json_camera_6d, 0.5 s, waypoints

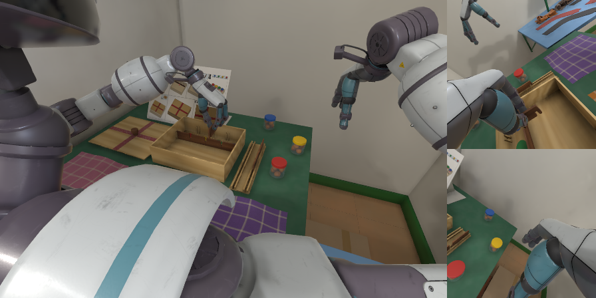R 352 -111 646, -2 80 59, 29 -56 77, 119, tips 21 -14 152, 30 130 154, 6 130 155. L -41 -94 830, -1 80 60, -93 -22 29, 0, tips 21 -47 153, 28 -67 154, 6 -67 154. Base. Camera 1376, 1 -80 -60
{"right": {"position": [0.352, -0.111, 0.646], "rotation": [-0.956, -0.189, 0.224, 0.293, -0.564, 0.772], "gripper": 0.119, "thumb": [0.021, -0.014, 0.152], "index": [0.030, 0.130, 0.154], "middle": [0.006, 0.130, 0.155]}, "left": {"position": [-0.041, -0.094, 0.830], "rotation": [-0.362, 0.552, -0.751, -0.932, -0.222, 0.286], "gripper": 0.000, "thumb": [0.021, -0.047, 0.153], "index": [0.028, -0.067, 0.154], "middle": [0.006, -0.067, 0.154]}, "base": [0.000, 0.000, 0.000]}

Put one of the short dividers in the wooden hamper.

{"right": {"position": [0.352, -0.110, 0.646], "rotation": [-0.956, -0.189, 0.224, 0.293, -0.563, 0.773], "gripper": 0.119, "thumb": [0.021, -0.014, 0.152], "index": [0.030, 0.130, 0.154], "middle": [0.006, 0.130, 0.155]}, "left": {"position": [-0.126, -0.155, 0.915], "rotation": [-0.370, 0.550, -0.749, -0.929, -0.234, 0.287], "gripper": 0.000, "thumb": [0.024, -0.072, 0.143], "index": [0.029, -0.051, 0.147], "middle": [0.007, -0.058, 0.150]}, "base": [0.000, 0.000, 0.000]}
